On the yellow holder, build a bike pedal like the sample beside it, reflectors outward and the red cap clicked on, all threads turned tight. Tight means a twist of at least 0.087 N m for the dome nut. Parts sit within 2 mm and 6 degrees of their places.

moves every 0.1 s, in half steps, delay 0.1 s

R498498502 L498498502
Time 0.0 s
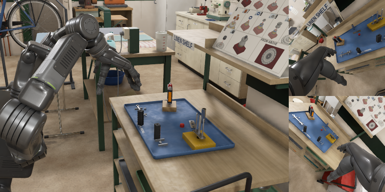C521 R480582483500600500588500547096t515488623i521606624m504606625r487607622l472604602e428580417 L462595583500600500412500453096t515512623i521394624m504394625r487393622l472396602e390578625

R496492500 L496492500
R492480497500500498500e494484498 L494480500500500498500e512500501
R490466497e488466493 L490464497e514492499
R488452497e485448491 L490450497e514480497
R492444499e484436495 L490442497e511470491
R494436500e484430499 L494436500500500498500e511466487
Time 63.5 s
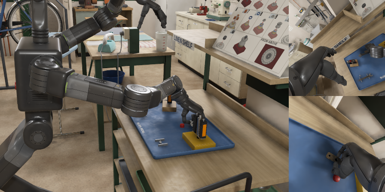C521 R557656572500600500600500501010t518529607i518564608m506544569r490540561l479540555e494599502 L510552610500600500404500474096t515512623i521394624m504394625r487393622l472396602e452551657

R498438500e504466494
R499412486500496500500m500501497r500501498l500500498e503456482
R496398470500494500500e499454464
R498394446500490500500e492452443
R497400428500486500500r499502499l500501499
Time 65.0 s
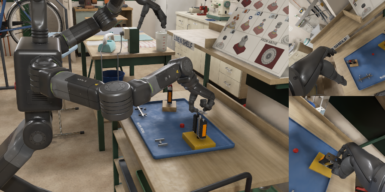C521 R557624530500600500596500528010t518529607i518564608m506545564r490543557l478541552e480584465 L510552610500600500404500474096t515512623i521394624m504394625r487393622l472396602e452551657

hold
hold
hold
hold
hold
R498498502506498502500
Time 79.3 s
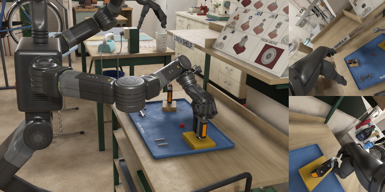C521 R558626522504600491571491431006t518532606i518562608m507544573r490540563l479539558e490585481 L510552610500600500404500474096t515512623i521394624m504394625r487393622l472396602e452551657

Rr500500502
Rr500500502
Rt500501500i500499500m500500501
R498498500504478506500t500505500i500495500e491492481
R498498500507448515500
R500496498505416516500i500496500
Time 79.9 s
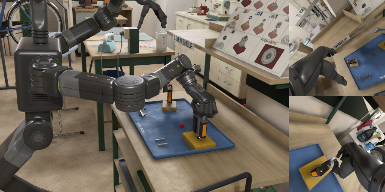C521 R559626522502600492577493436002t518534606i518559608m507544574r490540566l478539559e489585481 L510552610500600500404500474096t515512623i521394624m504394625r487393622l472396602e452551657

R500496502499398512500
R500496502494388506500
R500496504492384501500t500499499i500497498m500500499e462500443
R500496504492388497500t500497500i500499500m499500500
R500496504494390498500t500498500i500499500
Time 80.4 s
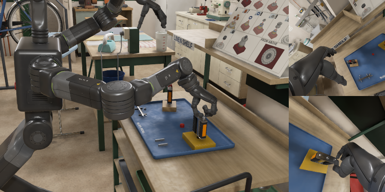C521 R559625522501599490599501516000t518537606i519556607m507544574r490540566l478539559e481585467 L510552610500600500404500474096t515512623i521394624m504394625r487393622l472396602e452551657

R500496502496396496500t500502499i500497499m500500499r500500499l501500499
R500496502496398496500t501505498i501496497m500500497r500500497l501500498
R498498502496398496500t500501501i500501500m500500499r500500499l501500500
R498498504496396494500t500500501m500500502r500500501l500500501
R498498504498402494500m500500502
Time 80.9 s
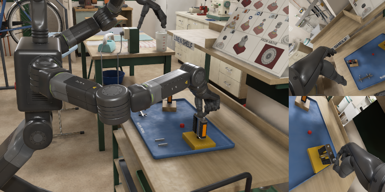C521 R560625523512599491553501585000t518538605i519554606m506544572r490540564l479539558e478587463 L510552610500600500404500474096t515512623i521394624m504394625r487393622l472396602e452551657

R498496504500432494500e520502528
Rr500500501
hold
R496498500498500500500
hold
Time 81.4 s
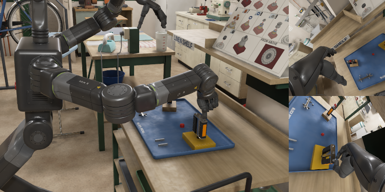C521 R560625523518598497517500599000t518537606i519556608m506544574r490540566l479539560e482588467 L510552610500600500404500474096t515512623i521394624m504394625r487393622l472396602e452551657

hold
hold
R498506502
R498514500500506500500
R496514500500536500500
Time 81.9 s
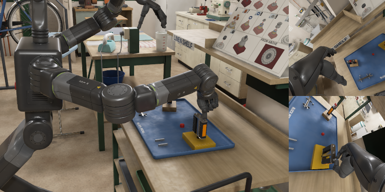C521 R560626523518598497517500598000t518537606i519556607m506544574r490540566l479539560e482588468 L510552610500600500404500474096t515512623i521394624m504394625r487393622l472396602e452551657

R496510498500572502500
R496510498500594502500t500502500i500499500r500500499
R498508498500598500500t501503499i500497499m500500498r500500498l500500498
R496508500498598500500m500500497r500500497e496500496
R496508500498602500500m500500497l500500498e511512515
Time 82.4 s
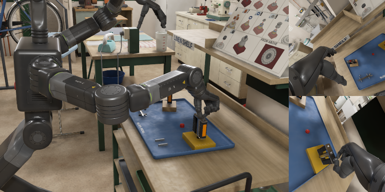C521 R560626523512598488570500571000t517537605i519557607m506544573r490540565l479539559e478586462 L510552610500600500404500474096t515512623i521394624m504394625r487393622l472396602e452551657

R496508500500610500500m500500498r500501498l500501498
R496508500500618500500
R496508500498626500500m500500499
R496508500498634500500
R496508500498638500500e554496608
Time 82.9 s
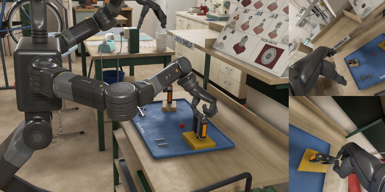C521 R559626522497599484599500486000t517537605i519556606m506544570r490541562l478540556e484588471 L510552610500600500404500474096t515512623i521394624m504394625r487393622l472396602e452551657

R496504500498622500500e545504605
R496492502496576500500
R496486502498518500500
R498486500498448500500
R498492498500398500500t501504499i501497499r500500499
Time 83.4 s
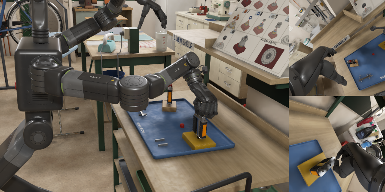C521 R558625523488599487573500431000t517538605i519555606m506544570r490541562l478540556e492588489 L510552610499600500404499474096t515512623i521394624m504394625r487393622l472396602e452551657

R496498498500372500500t500499502i500502502m500499504r500499503l501499503
R496498500500368500500t500498502e447502402
R498498502500372500500i499502501
R500498504500376500500m500501502r500500502l500500501
R500498504502384500500m500501501r500500501
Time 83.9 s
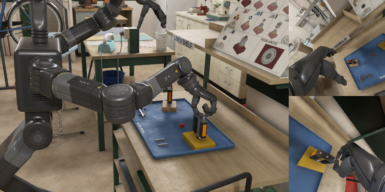C521 R559625522504598482597501525000t518538607i519556608m506543574r490540565l479539559e482588468 L510552610500600500404500474096t515512623i521394624m504394625r487393622l472396602e452551657

R500496502502392500500
R500496502502394500500
R500496502502396498500
R500498504502398498500
R498504504502422498500
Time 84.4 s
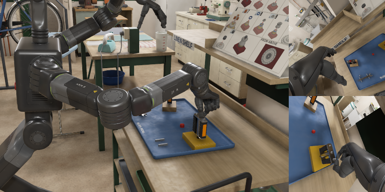C521 R560625523515598492542501591000t518538607i519556608m506543574r490540566l479539560e479590464 L510552610500600500404500474096t515512623i521394624m504394625r487393622l472396602e452551657

R498514504e515504521
R498514502500514500500e491500489
R496510500498560500500e480496470
R496510498498590502500e475492464
R496510498498600500500
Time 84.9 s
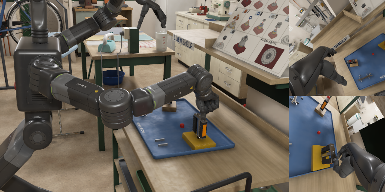C521 R560626523516598493540500592000t517537606i519557607m506543574r490540566l479539560e480591466 L509552610500600500404500474096t515512623i521394624m504394625r487393622l472396602e452551657

R498510500500602500500i500499501
R498510500500604500500t501501501
R496510500500610500500
R496510500498618500500
R496510500498626500500
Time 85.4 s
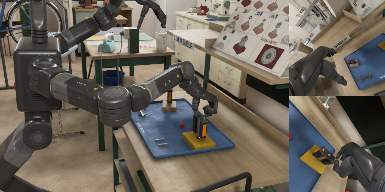C521 R559626522505599484595500531000t517537606i519557607m506543574r490540566l479539560e479589465 L510552610500600500404500474096t515512623i521394624m504394625r487393622l472396602e452551657

R496510500498632500500
R496510500496638500500t502502501i500499502
R496506500496630500500
R496498500496590498500
R498490500496534498500i500499501
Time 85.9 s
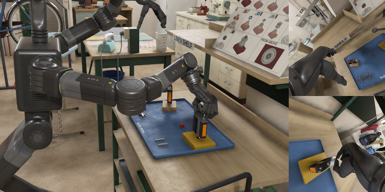C521 R558626522488599488575501434000t517537607i519557608m506543574r490540566l479539560e491589485 L510552610500600500404500474096t515512623i521394624m504394625r487393622l472396602e452551657

R498490500498462498500
R498492498500406500500
R498496496500374500500t500502499i500500499
R498496498500366498500
R500498502502368498500e448500412
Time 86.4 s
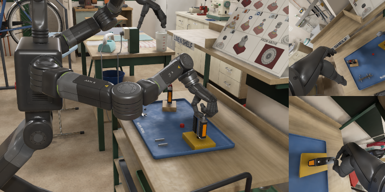C521 R558625522493598483595501468000t519538607i519556609m506543574r490540566l479539560e488590478 L510552610500600500404500474096t515512623i521394624m504394625r487393622l472396602e452551657

R500496504502372498500
R500496504502380498500t499500499
R500494504502388498500t499499499i500499499
R500494502502394498500
R500496502502396498500
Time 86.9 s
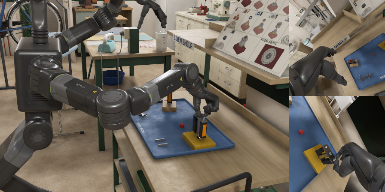C521 R559625523511598487571501570000t518538606i519557608m506544575r490540566l479539560e478591463 L510552610500600500404500474096t515512623i521394624m504394625r487393622l472396602e452551657

R500498502502396498500
R500504504502418498500
R498512504500454500500
R496514502498510500500
R496510500498558500500
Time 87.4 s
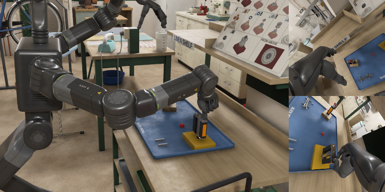C521 R560626523517599497518500598000t517537606i519557607m506544575r490540566l479539560e482593469 L510552610500600500404500474096t515512623i521394624m504394625r487393622l472396602e452551657

R496510498498590500500t501501501i500500501e471490460
R496510498500602500500e480486470
R496510500500604500500e491496487
R496510500500606500500i500499501
R496508502498610500500
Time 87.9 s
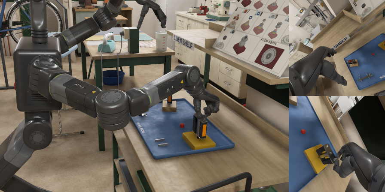C521 R559627522510599487578500562000t517538605i518558608m506544575r490540566l479539560e478591463 L510552610500600500404500474096t515512623i521394624m504394625r487393622l472396602e452551657

R496508502498616500500t502500502i500498500
R498508502498626498500
R498508502498632498500t502500503
R498508502496636498500i500497499e554498608
R498506502496630500500e548500614
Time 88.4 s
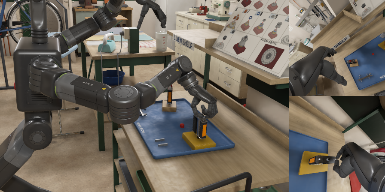C521 R558627522494599485595501469000t517537605i518557609m506544575r490540566l479539560e486592475 L509552610500600500404500474096t515512623i521394624m504394625r487393622l472396602e452551657

R498496502496590500500
R498488502498534500500
R500488500498460498500
R500492498500406498500i501497497
R496496498500374498500i500499499
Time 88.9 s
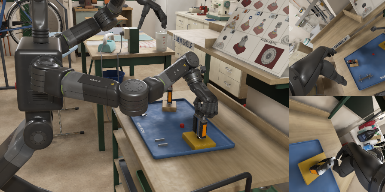C521 R559626523489598486581501441000t519537608i519555608m506543574r490540566l479539560e492591488 L510552610499600500404499474096t515512623i521394624m504394625r487393622l472396602e452551657

R496496498500368498500t500501499i500501500
R500496502500368498500t499501499e448500412
R500498502500372498500t499500499i500501501
R500496504502382498500t499500499
R500496502502390498500
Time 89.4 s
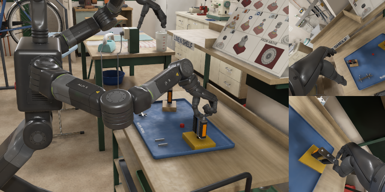C521 R559626522506598483591501541000t518538607i519556608m506544575r490540566l479539560e481592467 L510552610500600500404500474096t515512623i521394624m504394625r487393622l472396602e452551657

R500496502502394500500
R500496502502394500500
R500496504502392500500
R498498504502418498500
R498496504502456498500
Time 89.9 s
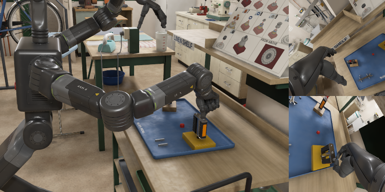C521 R560625523516599495528501596000t518538607i519556608m506544575r490540566l479539560e481594467 L510552610500600500404500474096t515512623i521394624m504394625r487393622l472396602e452551657

hold
hold
hold
hold
R498498502
R498502502
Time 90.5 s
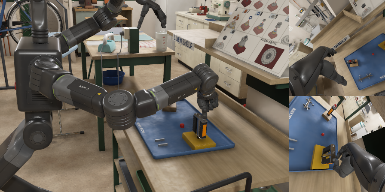C521 R560625523517599497517500599000t518538607i519556608m506544575r490540566l479539560e482594470 L510552610500600500404500474096t515512623i521394624m504394625r487393622l472396602e452551657

R496510502
R496516502498512500500
R496512500498546500500
R498512500498580500500e475492462
R496510500500600500500e477490464
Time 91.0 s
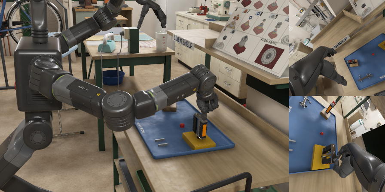C521 R560626523517598495527500596000t517537606i519556607m506544575r490540566l479539560e481594468 L510552610500600500404500474096t515512623i521394624m504394625r487393622l472396602e452551657

R496510500500604500500e487498483
R496510500500606500500
R496510500500612500500
R496510500498618500500i499499501
R496510500498628500500
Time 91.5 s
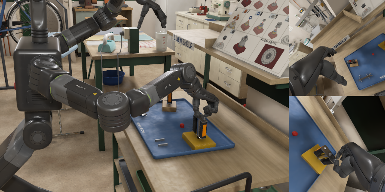C521 R559626522508599485590500544000t517537606i519557608m506544575r490540566l479539560e479593465 L510552610500600500404500474096t515512623i521394624m504394625r487393622l472396602e452551657

R496510500498632500500t502501501
R498508500498638500500e555500606
R498506502498634500500i500498499e550494614
R496498502498598500500
R496486500498546500500t502501502
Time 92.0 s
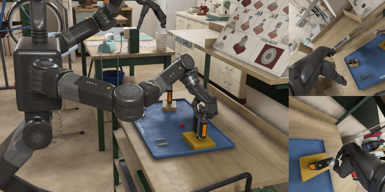C521 R558627522490599486582501443000t517537605i518557609m506544575r490540566l479539560e490593485 L510552610500600500404500474096t515512623i521394624m504394625r487393622l472396602e452551657

R498486500498474500500
R498490500498414500500i500497498
R496498498500378500500i500500499
R498498498500366500500t499500499
R500498500500368500500
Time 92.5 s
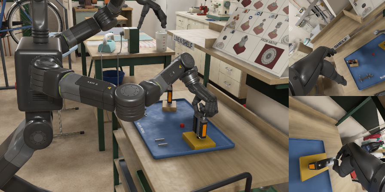C521 R558625522493598483593500464000t519538607i519555607m506543574r490540566l479539560e488593480 L510552610500600500404500474096t515512623i521394624m504394625r487393622l472396602e452551657

R500496502500372500500
R500496504502378500500
R500496504502384500500
R500496502502390500500
R500496502502392500500
